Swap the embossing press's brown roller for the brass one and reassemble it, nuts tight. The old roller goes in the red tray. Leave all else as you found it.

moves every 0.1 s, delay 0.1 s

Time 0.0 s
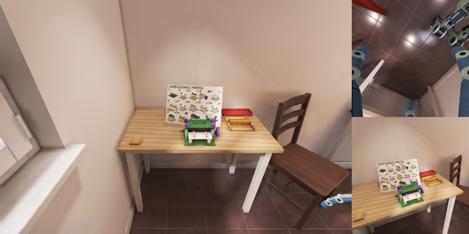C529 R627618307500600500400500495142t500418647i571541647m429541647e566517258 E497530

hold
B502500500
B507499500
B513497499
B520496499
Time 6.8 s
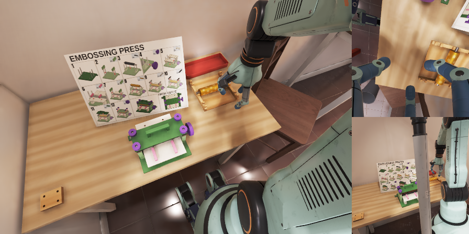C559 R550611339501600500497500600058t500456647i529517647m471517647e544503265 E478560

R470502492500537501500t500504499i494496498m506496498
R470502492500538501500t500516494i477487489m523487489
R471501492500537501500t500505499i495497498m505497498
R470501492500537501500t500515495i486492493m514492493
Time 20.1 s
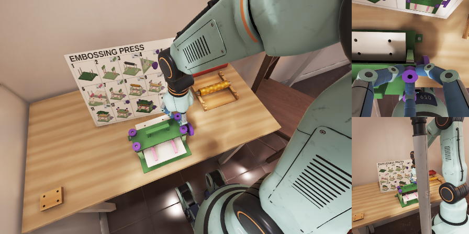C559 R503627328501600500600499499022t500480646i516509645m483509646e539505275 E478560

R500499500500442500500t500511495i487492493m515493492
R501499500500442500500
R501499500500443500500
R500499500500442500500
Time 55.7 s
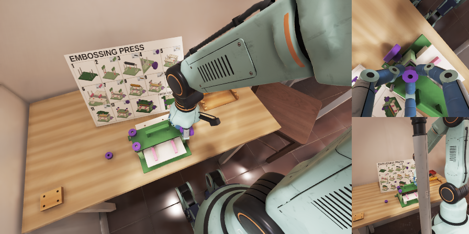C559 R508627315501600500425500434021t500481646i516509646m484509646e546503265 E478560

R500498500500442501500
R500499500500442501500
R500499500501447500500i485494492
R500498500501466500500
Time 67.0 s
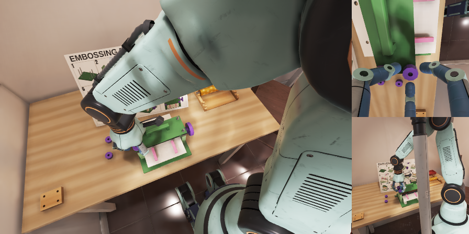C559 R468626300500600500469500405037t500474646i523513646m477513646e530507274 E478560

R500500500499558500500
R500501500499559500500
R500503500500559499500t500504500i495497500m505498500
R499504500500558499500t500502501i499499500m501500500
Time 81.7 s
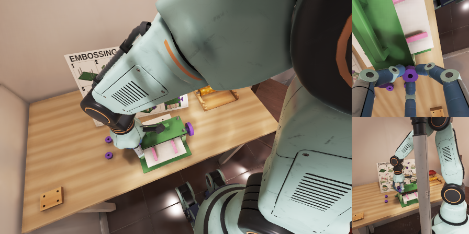C559 R468626300500600500465500406022t500481646i517509646m484510646e529507275 E478560

R500499500500443501500
R500499500500441501500
R500499500500446500500
R500498500500466500500i485491492m511492494
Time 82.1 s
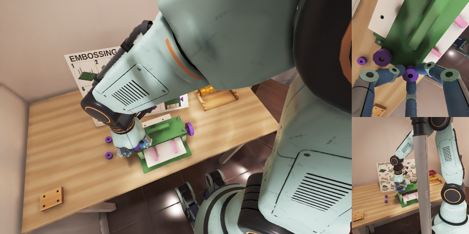C559 R468626300500600500550500414022t500482646i518507646m485511646e530507275 E478560

R500496500
R500492500
R500489500500500500500
R500487500
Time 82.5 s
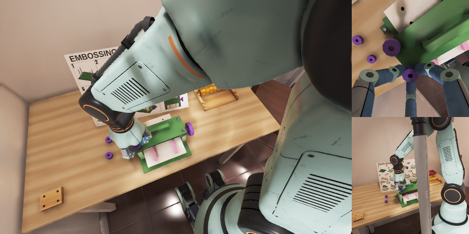C559 R468624300500600500574500432022t500481646i518508646m485510646e531507274 E478560

R500486500
R500491500
R500497500
hold
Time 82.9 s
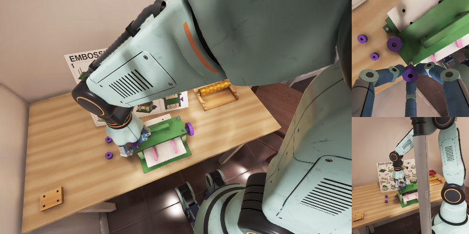C559 R468619300500600500574500433022t500481646i518508646m485510646e534506273 E478560

hold
R485503492500524500500t501511495i485492492m511491494
R470507483500548500500
R465515481500557499500
R469522483500558500500
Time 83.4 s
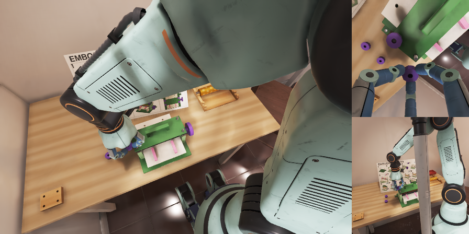C559 R461620296500600500546500411022t500481646i517508645m484510646e529507274 E478560

R473527486500558501500
R475529487500558501500
R478533488500558500500
R481535489500557500500
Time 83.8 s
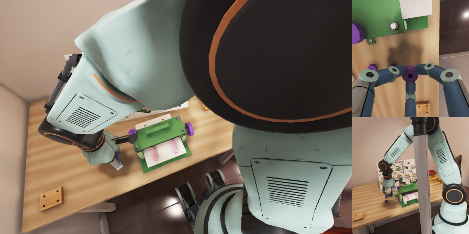C559 R449632290500600500461501408022t500481646i517508645m484510646e514513276 E478560

R483536490500557501500
R484535492500558501500
R490528495500558501500
R496520498500553501500
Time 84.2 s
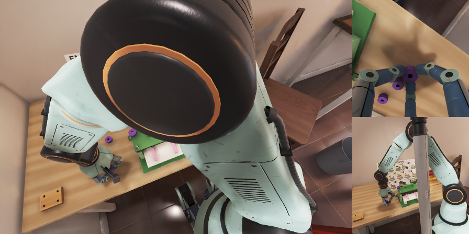C559 R441648285501600500404501471021t500481646i517508645m484510646e500521278 E478560

R500513500500533501500
R501510500t501509496i489493494m509494495
R500505500500502500500t500503499i496498499m503498499
Rt500499500i501501500m499500500
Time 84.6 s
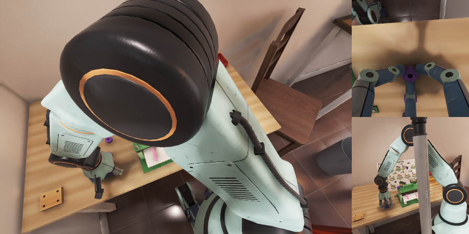C559 R440655285500600500402500521022t500481646i517508645m484510646e495525278 E478560

Rt500497500i503502500m497501500
Rt500495500i504502500m496502500
Rt500491500i508505500m492505500
Ri506504500m493504500
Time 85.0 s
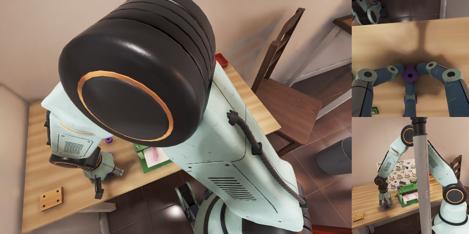C559 R440655285500600500402500522028t500478646i520510646m481511646e495525279 E478560

hold
Ri501502500
hold
hold
hold
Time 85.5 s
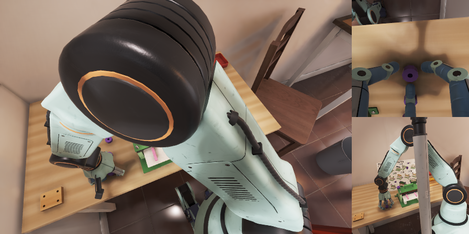C559 R440655285500600500402500522043t500470646i525515646m474515646e495525279 E478560

R500493500500522500500
R500485500500544500500i500500501
R502480502500551500500
R504478505500553500500
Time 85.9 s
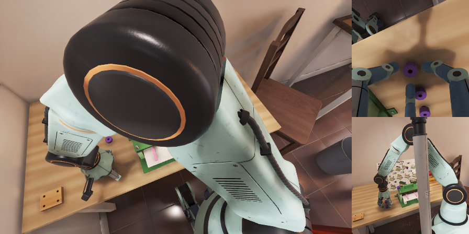C559 R440651285500600500420500560043t500470646i526515646m474515646e497523278 E478560

R507474509500553500500
R511470513500553500500
R514466516500552500500
R516464519500553500500
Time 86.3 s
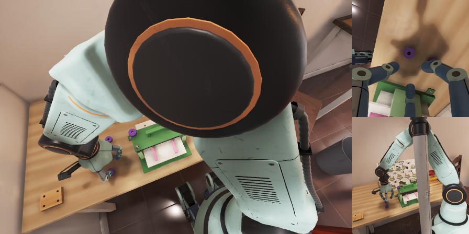C559 R444638289500600500487500599043t500470646i525515647m474515646e506517278 E478560

R517464520500553500500
R517465520500552499500
R519470523500552499500
R522476528500552499500
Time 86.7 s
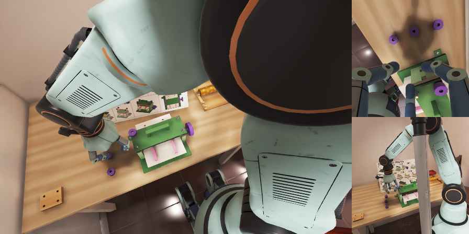C559 R451623298500600500563500578043t500470646i525515647m474515646e519511277 E478560

R524484530500551499500
R523491529500552500500
R516504520500552500500
R508514510500548499500
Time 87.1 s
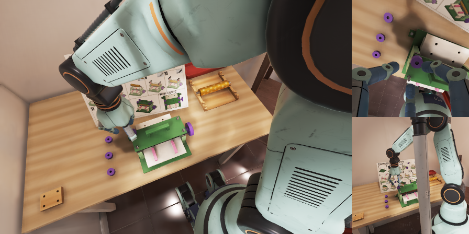C559 R461617311499600500600501510043t500470646i525515647m474515646e528508277 E478560

R502512503500530499500
hold
R500500500501501500500
hold
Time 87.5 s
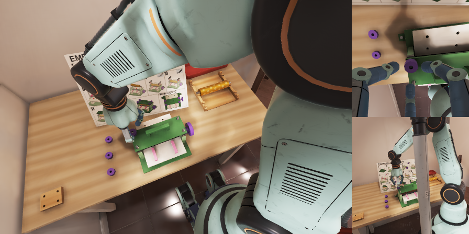C559 R463621312500600500596500473043t500470646i525515647m474515646e527509278 E478560

R500500500
R500501500
R501508500
R501515501t500505501i495497500m505497501
R500516501t500511501i489494500m510494501
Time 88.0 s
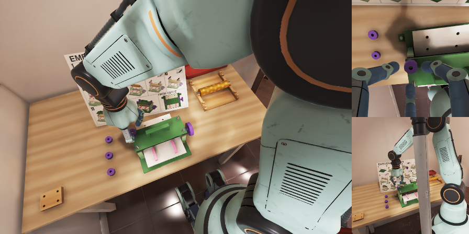C559 R463622312500600500596500474043t500470646i525515647m474515646e526509278 E478560

R500514500t500511500i489494500m510494500
R500508500t500503499i496497498m505497498
R500502500t500507497i491495496m509495496
Rt500511495i486492492m515492492
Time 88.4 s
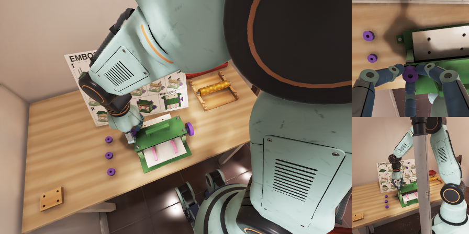C559 R463627312500600500596500474024t500480647i517510647m482510647e524510280 E478560

Rt500514494i484491491m517491491
hold
Ri485491492
R500500500500497499500t500512495
R500500500500476499500
R500500500500454500500
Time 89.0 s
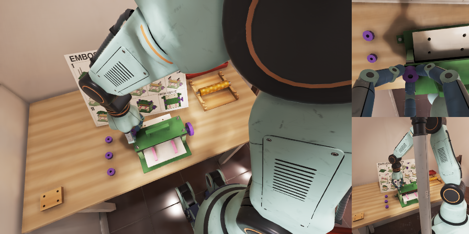C559 R463628312500600500597500476021t500481646i516509646m483509646e523511280 E478560

R500499500500444501500
R500499500500442500500
R500500500500442500500
R500500500500442500500
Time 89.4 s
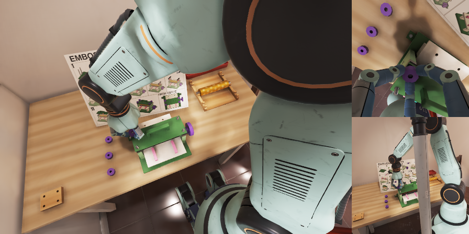C559 R463628312500600500586500551021t500482646i515510646m483509646e523511280 E478560

R501499501500441500500
R500500501500442500500i485489492m517493492
R500500500500443500500
R500500500500442500500
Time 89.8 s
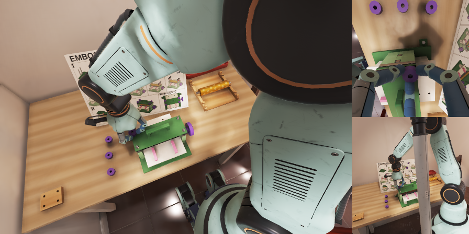C559 R463628312500600500516500599021t500481646i515510646m483508646e523510280 E478560

R500500501500443500500
R500500501500442500500
R500500500500441500500
R500500500500441500500
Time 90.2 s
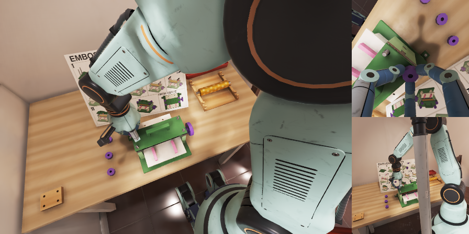C559 R463627312500600500434500576021t500481646i516509646m484509646e523510280 E478560

R500500500500441500500
R500500500500442500500
R500500500500443500500
R500500500500442500500
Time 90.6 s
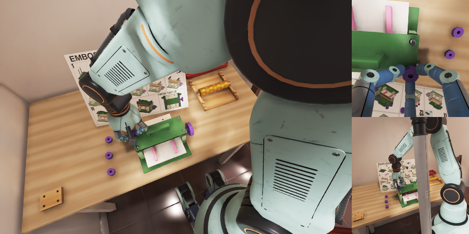C559 R463627312500600500400500497021t500481646i516509646m484509646e524510280 E478560

R500500500500442500500
R500500500500441500500
R500500500500442500500
R500500500501442500500
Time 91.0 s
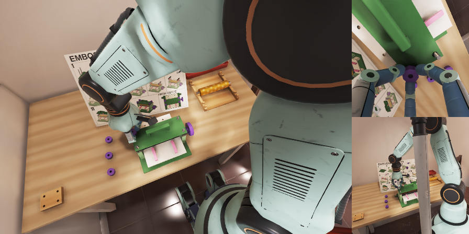C559 R463627312500600499439500421021t500482646i516509646m484509646e523510280 E478560

R500500500501442501500
R500500500500442500500
R500500500500442500500
R500500500500446500500t500509496i488492494m512495495
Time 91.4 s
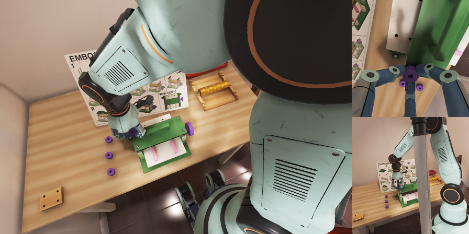C559 R463627312500600500522500402021t500482646i516509646m484509646e523510280 E478560

R501499500500466500500t500503498i496497498m504498498
R500499500500486500500t500499500i501500500m499500500
R500499500500498500500t500497500i503502500m498502500
R500499500500506500500t500495500i504502500m496503500
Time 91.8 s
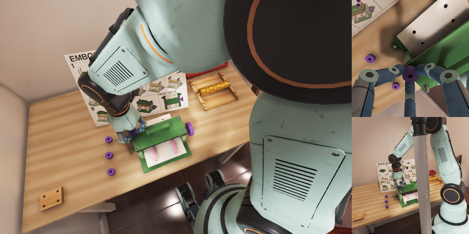C559 R463627312500600500569500427024t500480646i517510647m482509647e524510280 E478560

R500497500500526500500t500494500i506503500m495504500
R500496500500547500500m496503500
R500497500500556500500t500498500i503502500
R501499500500558500500
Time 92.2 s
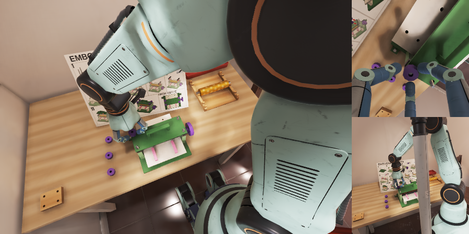C559 R463626312500600500537500407034t500474646i521511646m477513647e524510280 E478560

R501500500500558500500
R500500500500558500500
R500500500500559500500
R500500500500559500500
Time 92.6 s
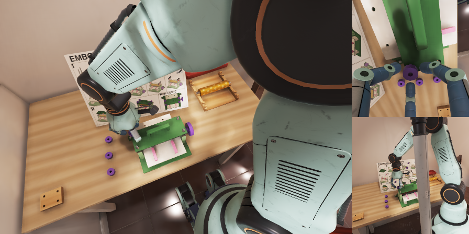C559 R463626312500600500451500413037t500474646i523513647m477514647e524510279 E478560

R500501500500558500500
R500503500499559500500t500505500i495497500m505497500
R500504500499559500500t500501499i498499499m502498499
R500503500500554500500t500506498i493496497m508495497
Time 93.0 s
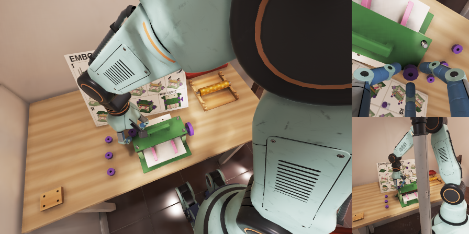C559 R463626312500600500401500483035t500475646i522513647m478513647e524510280 E478560

R500502500500533500500t500504500i496498500m504498500
R500501500500512500500t500502501i498499501
Rt500502501i503502501m497502501
Rt500504500
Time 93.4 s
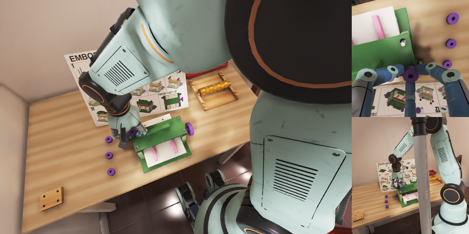C559 R463627312500600500406500535025t500479646i518510646m482510646e524510280 E478560

R500500500500500500500t500504500
Rt500502498i494497498m506497498
Rt500507496i488493495m513493495
Rt500511494i483490492m517490492
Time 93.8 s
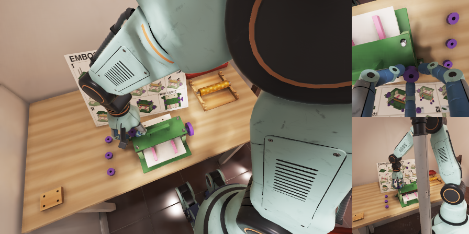C559 R463627312500600500406500535027t500481647i520511646m481511646e524510280 E478560

R499500500500496500500t500507497i490494496m510494496
R500500500500475500500t500507497m509495496
R500500500500453500500i491496496
R500500500500443500500t500508496i490495495m511495495
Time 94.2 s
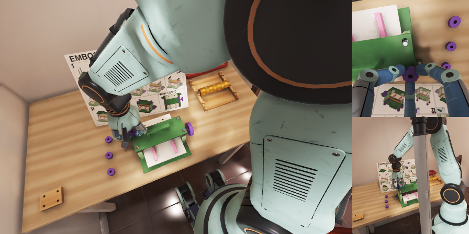C559 R463627312500600500402500520022t500481646i517509645m483509646e524510280 E478560

R500500500500442500500t500509496i489493495m512494494
R500500500500441500500t500511495i487492494m514493493
R500500500500442500500i487492493m515493492
R500500500500441500500
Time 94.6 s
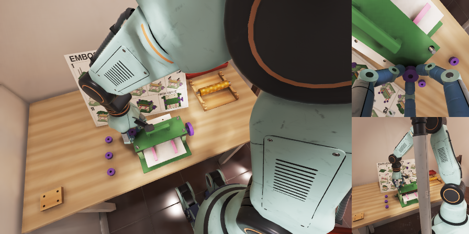C559 R463627312500600500421500438022t500481645i516509645m483509645e524510280 E478560

R500500500500441500500
R500499500500441500500
R500499500500440500500
R500500499500440501500
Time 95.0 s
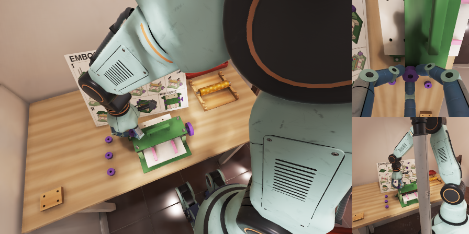C559 R463627312500600500499500400021t500481646i516509645m483509645e523510280 E478560

R500500499500445501500t500508496i490494495m511494495
R500499500501466500500t500503499i496498499m504498499
R500499500501487500500t500499500i501501500m499501500
R500499500500498500500t500497500i503502500m498502500
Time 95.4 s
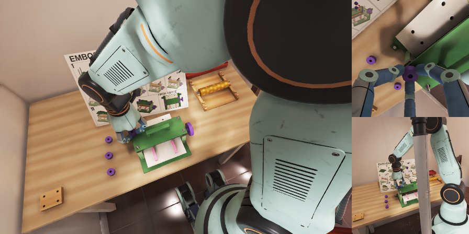C559 R463627312500600500567500426022t500481646i517509646m483508646e524510280 E478560

R500499500500505500500t500496500i503502500m497502500
R500497500500526500500
R500496500500547500500t500498500i502501500m498502500
R500497500500556500500t500498500i502501500m498502500
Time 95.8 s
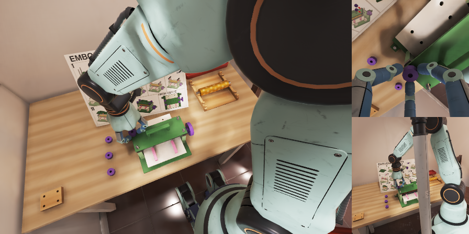C559 R463626312500600500556500417030t500477646i520511646m480510646e524510280 E478560

R500499499500558500500
R500500500500559500500i502502501m498501501
R500500500500559500500t500499501
R500500500499558500500
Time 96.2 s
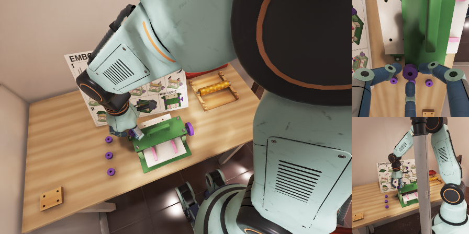C559 R463626312500600500472500404034t500475646i522512646m478512646e524510279 E478560

R500500500499558500500
R500500500500558500500m500501500
R500500500500559500500
R500500500500558500500
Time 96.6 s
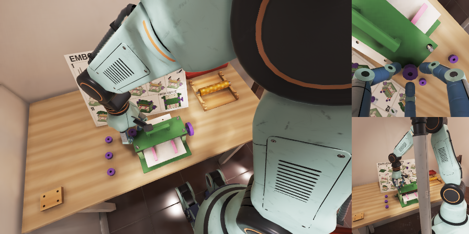C559 R463626312500600500408500460036t500474647i522513647m477513647e524510279 E478560

R500500500500558500500
R500500500500558500500
R500500500500557500500
R500500500500558500500
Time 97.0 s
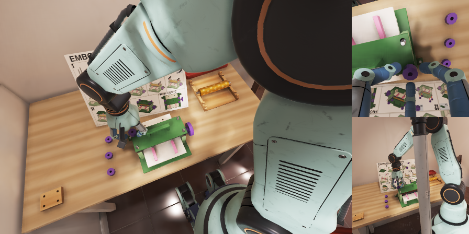C559 R463626312500600501411500545036t500474647i522513647m477513647e524510279 E478560

R500500500500558500500
R500500500500558500500
R500500500500558500500
R500500500500558500500
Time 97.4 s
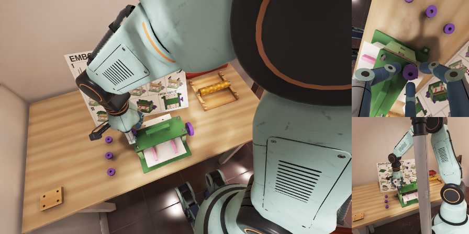C559 R463626312500600501478499598036t500474647i522513647m477513647e524510279 E478560

R500500500500558501500
R500500500500558501500
R501500500500559500500
R501502500500558500500m497499500
